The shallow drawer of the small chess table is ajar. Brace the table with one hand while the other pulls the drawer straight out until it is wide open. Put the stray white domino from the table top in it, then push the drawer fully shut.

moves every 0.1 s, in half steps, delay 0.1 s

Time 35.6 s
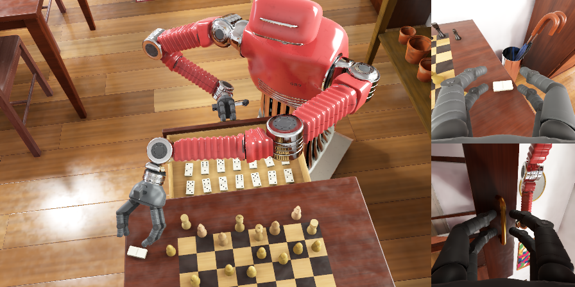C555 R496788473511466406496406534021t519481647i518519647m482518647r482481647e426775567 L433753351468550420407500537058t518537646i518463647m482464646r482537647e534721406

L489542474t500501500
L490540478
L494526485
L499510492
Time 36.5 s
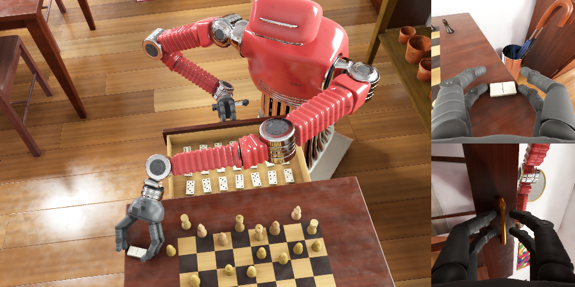C555 R496788473510466406496406534021t519481647i518519647m482518647r482481647e426775567 L431763346468550420407500537059t518538646i518462647m482463646r482538647e530728409

L501504502i500505500r500495500
Lt500495500i500505500m500505500r500495500
Lt500496500i500504500m500505500r500495500
Lm500505500
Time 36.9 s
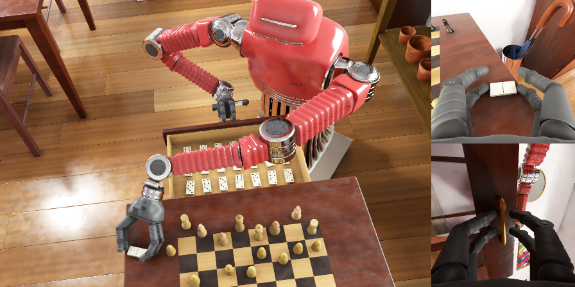C555 R496788473511466406496406534021t519481647i518519647m482518647r482481647e426775567 L431763346468550419407500537048t518532646i518468647m482465647r482534647e530728409

Lt500499500i500503500m500502500r500497500
Lt500496499i500508498m500508499r500492498
Lt500491498i500513497m500514497r500485497
Lt500489497i500516495m500518495r500482495
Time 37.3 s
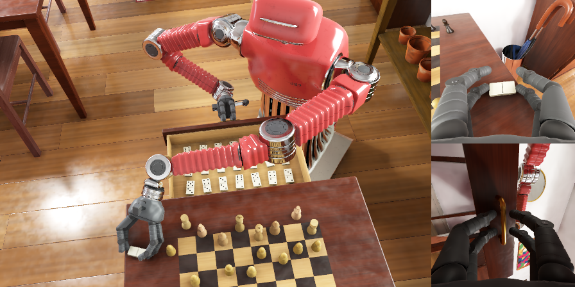C555 R496788473511466406496406534021t519481647i518519647m482518647r482481647e426775567 L431763346468550419407500537035t518527646i518476645m482467647r482531646e530728409

Lt500503501i500495501m500504500r500499500
L499500503m500505501
L500496504
L501488508m500506500r500497500
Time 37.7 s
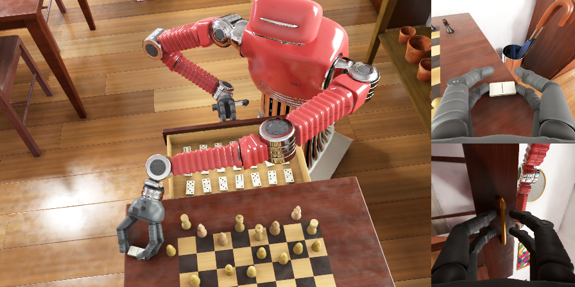C555 R496788473511466406496406534021t519481647i518519647m482518647r482481647e426775567 L431763346468550419407500537040t518529646i518473646m482467647r482532647e530728409

L505474511m500507499r500496500
L507460517m500507499
L510452522r500495500
L510452524m500507499r500494500
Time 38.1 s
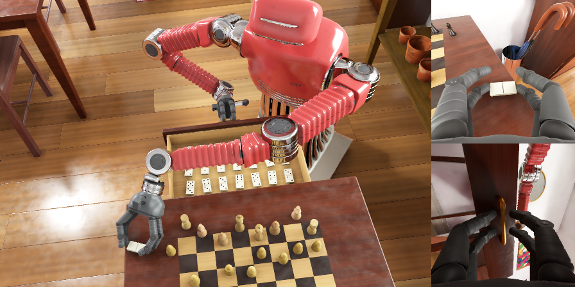C555 R496788473511466406496406534021t519481647i518519647m482518647r482481647e426775567 L432757349468550420407500537042t518529647i518471646m482469647r482533647e532723407

L509462520m500507498r500493499
L506474515r500492499
L503486507m500508498r500491499
hold
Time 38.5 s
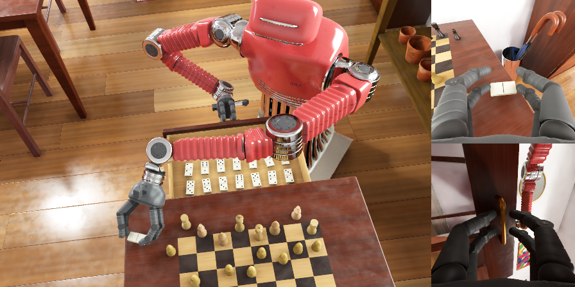C555 R496788473511466406496406534021t519481647i518519647m482518647r482481647e426775567 L433752352468550420407500537042t518529647i518471646m482469647r482533647e534720406

Lr500490498
hold
L503496501m500509498r500489497
L506494508500504500500
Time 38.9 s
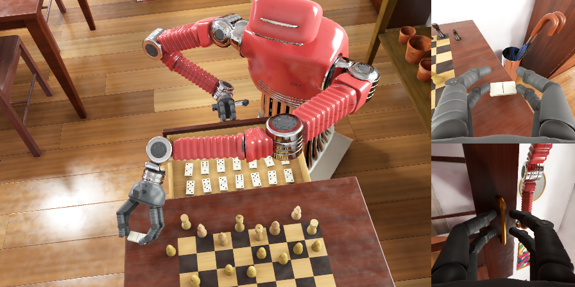C555 R496788473511466406496406534021t519481647i518519647m482518647r482481647e426775567 L433751352468550420407500537042t518529647i518471646m482468647r482532647e534720406

L513488516501508497500r500489497
L525482533503516497500m500510498r500489498
L536476548504524494500m500511498r500488498
L549472562508530492500
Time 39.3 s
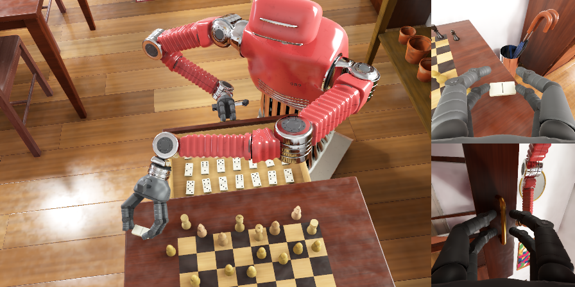C555 R496788473511466406496406534021t519481647i518519647m482518647r482481647e426775567 L438749358461552424412501547042t518529647i518471646m482468647r482531647e543715399

L555474572509534490500m500512498e580460454
L560476577509538490500m500512497e584466457
L560482577509538490500m500513497r500487497e580476463
L558490577509538490500e576480469
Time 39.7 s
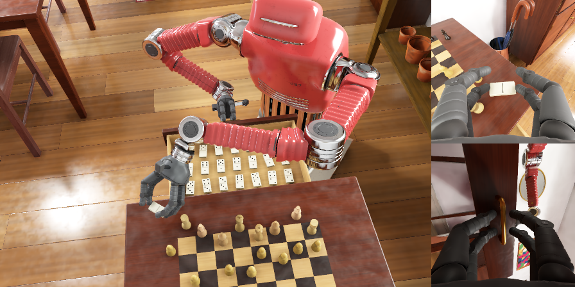C555 R496788473511466406496406534021t519481647i518519647m482518647r482481647e426775567 L449745373448559439426504567042t518529647i518471646m482468647r482531647e560708390

L558494577508538488500m500514497e569486474
L558498577508538488500r500486497e566496476
L558502577509540490500e565498478
L558500577509540490500m500515497
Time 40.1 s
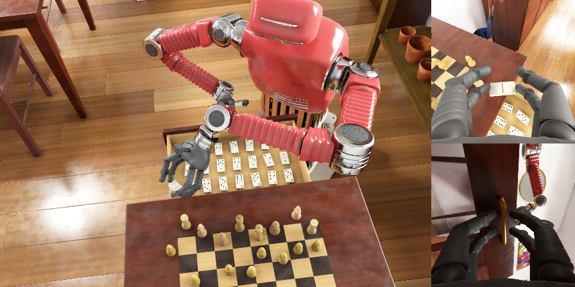C555 R496788473511466406496406533021t519481647i518519647m482518647r482481647e426775567 L460745389438566458447505585042t518529647i518471646m482468647r482531647e574706385

L555500576509538490500r500485497
L555504576509538490500m500516497
L555508576509538490500
L554526575508538488500r500484497
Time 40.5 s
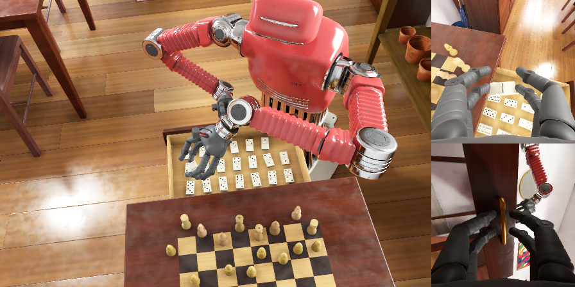C555 R496788473511466406496406534021t519481647i518519647m482518647r482481647e426774567 L472747405434572478472503596042t518529647i518471646m482468647r482531647e584707383

L550546570509534490500m500517496e534524487
L538572551506526493500e519534489
L526590535504518494500r500483496e511546486
L512598517m500518496e499554487
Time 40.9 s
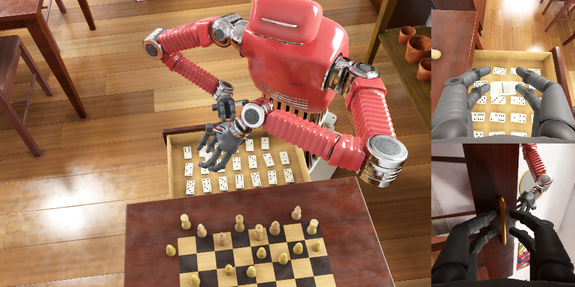C555 R496788473511466406496406534021t519481647i518519647m482519647r482481647e426774567 L480761417436576494491500600042t518529647i518471646m482469647r482531647e589714380

L505604507e492558491
L501588502m500518495r500482496
L502566504
R501498502 L501548502m500519495
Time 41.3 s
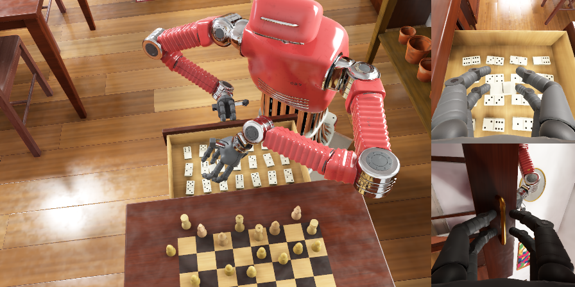C555 R496788473511466406496406534021t519481647i518519647m482519647r482481647e426774567 L480779418436577495492500600042t518529647i518471646m482469647r482531647e588725378

L500532500r500481495
L500514500
L501506502m500519495
Lm500520495r500480495
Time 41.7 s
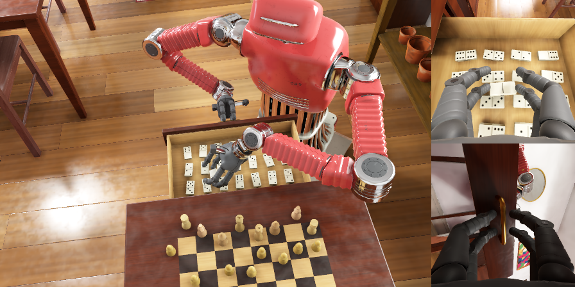C555 R496788473510466406496406534021t519481647i518519647m482519647r482481647e426774567 L480785418436577495492500600042t518529647i518471646m482469647r482531647e587728378

hold
hold
L500502500
L497506499m500521494r500479494
L498510501
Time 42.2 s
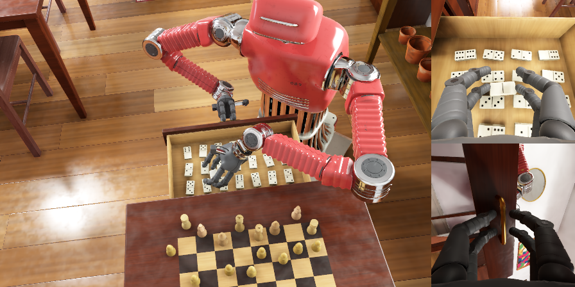C555 R496788473511466406496406534021t519481647i518519647m482519647r482481647e426774567 L480786417436577495492500600042t518529647i518471646m482469647r482531647e587729378

L501510502
L503512501r500478494
L500510500m500522494
L500504500
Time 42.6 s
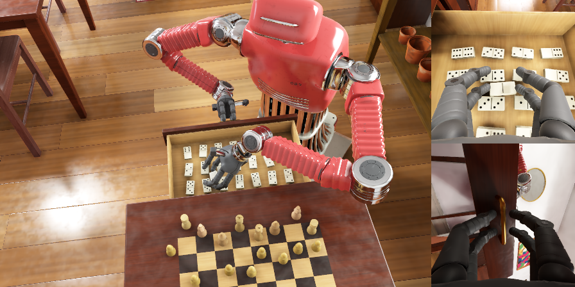C555 R496788473511466406496406534021t519481647i518519647m482519647r482481647e426774567 L480788417436577495492500600042t518529647i518471646m482469647r482531647e587731378

hold
hold
Lm500523493r500477493
hold
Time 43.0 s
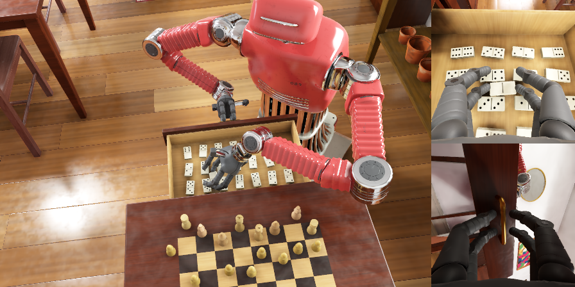C555 R496788473511466406496406534021t519481647i518519647m482519647r482481647e426774567 L480788417436577495492500600042t518529647i518471646m482469647r482531647e587731378

Lt500504500i500496500m500520494r500481494
Lt500507500i500492500m500516495r500485495
Lm500515495r500486496
L501496502m500514495r500487496
Lm500513496r500488497
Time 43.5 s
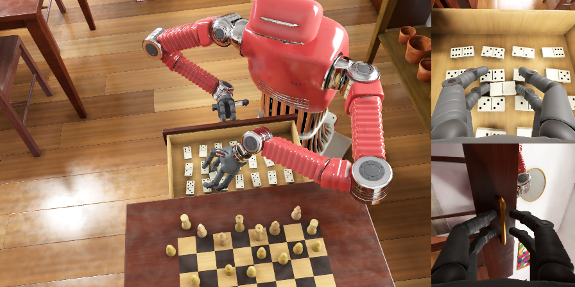C555 R496788473511466406496406534021t519481647i518519647m482519647r482481647e426774567 L480789417436577495492500600055t518536647i518465646m482469646r482531646e587731378

Lm500512497r500488497
Lm500511497r500489498
Lm500510498r500490498
Lm500509498r500491498
Lm500508498r500492498
